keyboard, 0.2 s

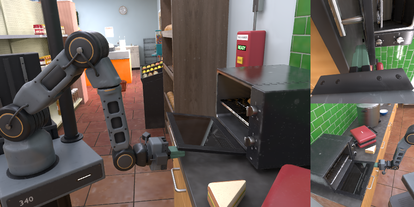R 63 384 686, 96 10 25, 10 -99 3, 0. Camera 1326, -1 29 96, 100 5 0

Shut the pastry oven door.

> d7 r29
